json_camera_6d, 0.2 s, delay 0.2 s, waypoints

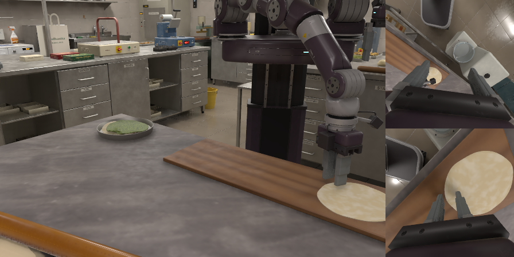R 340 116 798, 2 96 29, 33 27 -90, 30. L 506 -187 862, 1 95 33, 98 5 -17, 94. Base. Camera 408, -1 -95 -32
{"right": {"position": [0.340, 0.116, 0.798], "rotation": [0.942, -0.114, 0.315, 0.335, 0.265, -0.904], "gripper": 0.030}, "left": {"position": [0.506, -0.187, 0.862], "rotation": [0.175, -0.323, 0.930, 0.985, 0.050, -0.168], "gripper": 0.094}, "base": [0.000, 0.000, 0.000]}

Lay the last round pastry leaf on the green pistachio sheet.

{"right": {"position": [0.339, 0.116, 0.799], "rotation": [0.942, -0.114, 0.315, 0.335, 0.265, -0.904], "gripper": 0.030}, "left": {"position": [0.506, -0.187, 0.862], "rotation": [0.175, -0.322, 0.931, 0.984, 0.050, -0.168], "gripper": 0.094}, "base": [0.000, 0.000, 0.001]}
